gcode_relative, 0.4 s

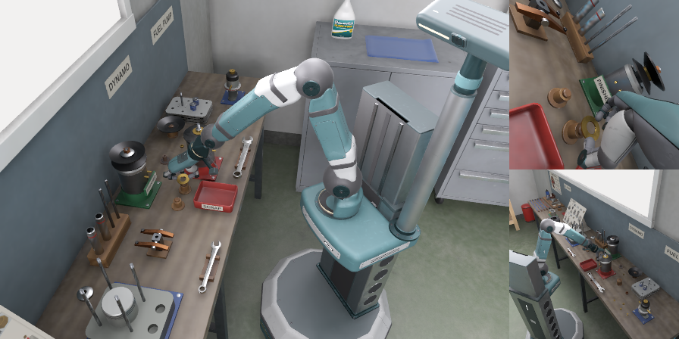R 461 -321 49, -9 -26 -96, 95 -31 -1, 21, tips 16 22 106, 17 71 108, 6 44 67. Base. Camera 667 636 986, -32 -65 -68, -90 44 1

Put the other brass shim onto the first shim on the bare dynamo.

G91 G1 X-16.9 Y-12.6 Z80.4 A5.4 B-1.7 C-10.6 S6.0
